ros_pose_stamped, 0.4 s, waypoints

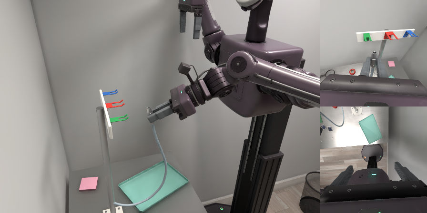R 303 -53 692, 0 0 -100, 0 -100 0, 110. L 515 191 513, 84 -24 -49, -28 -96 0, 15. Camera 681 772 862, -27 -84 -47, -95 31 0
right_pose: {position: {x: 0.3029, y: -0.0530, z: 0.6916}, orientation: {x: 1.000, y: 0.000, z: -0.001, w: 0.000}}
right_gripper: {position: 0.1100}
left_pose: {position: {x: 0.5153, y: 0.1911, z: 0.5129}, orientation: {x: 0.854, y: -0.121, z: 0.502, w: 0.071}}
left_gripper: {position: 0.0154}

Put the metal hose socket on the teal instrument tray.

right_pose: {position: {x: 0.3028, y: -0.0524, z: 0.5962}, orientation: {x: 1.000, y: 0.000, z: -0.001, w: 0.000}}
left_pose: {position: {x: 0.5156, y: 0.1906, z: 0.4173}, orientation: {x: 0.853, y: -0.121, z: 0.502, w: 0.071}}
left_gripper: {position: 0.0003}
